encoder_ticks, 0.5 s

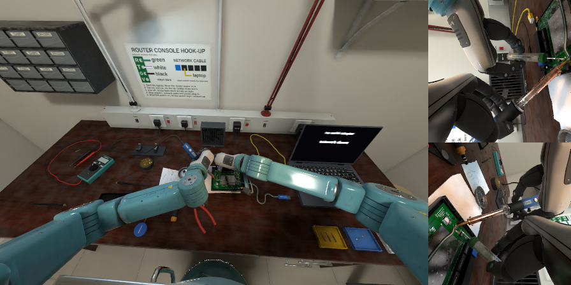R joints 58 30 -81 99 19 -35 3, 532 -12 819, 57 1 -82, 23 96 18, 11, tips 16 34 124, 21 60 127, 4 60 126. L joints 40 23 -70 113 -27 -82 21, 512 97 865, 58 51 -63, -76 61 -21, 16, tips 15 -30 124, 24 -60 126, 7 -61 125. Torso joints 289. Base. Head 3 47. Camera 155 5 1344, 68 4 -73, 6 -100 0
2713,2388,1126,3175,2263,1650,2084,11,16,34,124,21,60,127,4,60,126,2505,2309,1255,3331,1741,1110,2290,16,15,-30,124,24,-60,126,7,-61,125,289,0,0,2048,2087,2579

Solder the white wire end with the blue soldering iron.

2716,2389,1127,3181,2266,1644,2084,0,17,50,119,20,51,124,4,55,124,2505,2309,1256,3333,1742,1108,2288,1,17,-57,113,22,-46,120,6,-48,119,289,0,0,2048,2086,2579
